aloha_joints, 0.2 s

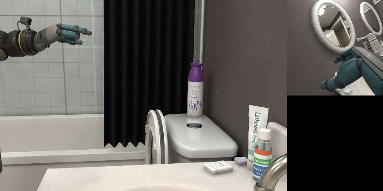R joints -61 1 8 133 80 -86 23, 374 259 307, 90 40 -15, 43 -83 35, 37, tips 13 5 105, 13 72 106, 5 37 62. Torso joints 516. Camera 457 -520 313, 9 97 -20, 100 -9 0
[-1.069, 0.010, 0.145, 2.326, 1.390, -1.510, 0.394, 0.46, 0.013, 0.005, 0.105, 0.013, 0.072, 0.106, 0.005, 0.037, 0.062, 0.516]

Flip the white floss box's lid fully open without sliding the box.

[-0.983, 0.033, 0.070, 2.414, 1.332, -1.397, 0.542, 0.45, 0.013, 0.007, 0.105, 0.013, 0.074, 0.105, 0.005, 0.037, 0.063, 0.516]
